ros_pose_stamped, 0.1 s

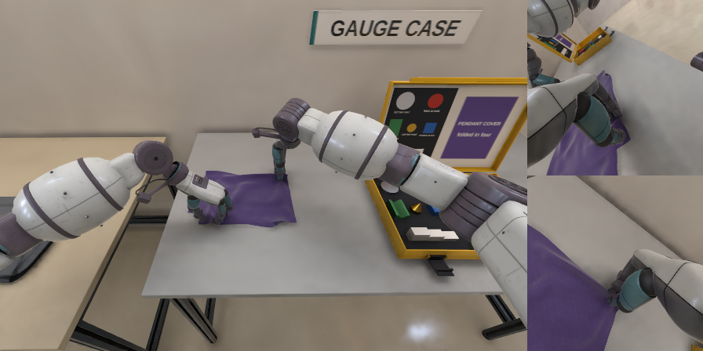R 787 -59 33, -30 -1 -95, 95 0 -30, 0, tips 22 44 154, 30 62 155, 10 59 153. L 610 149 22, 0 -2 -100, 0 100 -2, 29, tips 21 -21 153, 30 -69 155, 5 -71 155. Base. Head 0 45. Camera 210 0 593, 71 0 -70, 0 -100 0
right_pose: {position: {x: 0.7868, y: -0.0587, z: 0.0335}, orientation: {x: -0.697, y: -0.700, z: 0.112, w: 0.102}}
right_gripper: {position: 0.0000}
right_thumb: {thumb_x: 0.0223, thumb_y: 0.0436, thumb_z: 0.1535}
right_index: {index_x: 0.0299, index_y: 0.0618, index_z: 0.1547}
right_middle: {middle_x: 0.0100, middle_y: 0.0587, middle_z: 0.1535}
left_pose: {position: {x: 0.6098, y: 0.1493, z: 0.0215}, orientation: {x: 0.001, y: -1.000, z: 0.012, w: 0.002}}
left_gripper: {position: 0.0287}
left_thumb: {thumb_x: 0.0207, thumb_y: -0.0211, thumb_z: 0.1533}
left_index: {index_x: 0.0297, index_y: -0.0695, index_z: 0.1551}
left_middle: {middle_x: 0.0054, middle_y: -0.0709, middle_z: 0.1548}
base: {forward: 0.0000, left: 0.0000, turn_left: 0.000}
head: {pan: 0.000, tilt: 0.779}

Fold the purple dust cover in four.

right_pose: {position: {x: 0.7875, y: -0.0586, z: 0.0328}, orientation: {x: -0.697, y: -0.700, z: 0.113, w: 0.103}}
right_thumb: {thumb_x: 0.0260, thumb_y: 0.0817, thumb_z: 0.1366}
right_index: {index_x: 0.0283, index_y: 0.0355, index_z: 0.1418}
right_middle: {middle_x: 0.0068, middle_y: 0.0487, middle_z: 0.1478}
left_pose: {position: {x: 0.6093, y: 0.1460, z: 0.0155}, orientation: {x: 0.000, y: -1.000, z: 0.020, w: 0.004}}
left_gripper: {position: 0.0100}
left_thumb: {thumb_x: 0.0213, thumb_y: -0.0245, thumb_z: 0.1532}
left_index: {index_x: 0.0297, index_y: -0.0630, index_z: 0.1551}
left_middle: {middle_x: 0.0054, middle_y: -0.0649, middle_z: 0.1548}
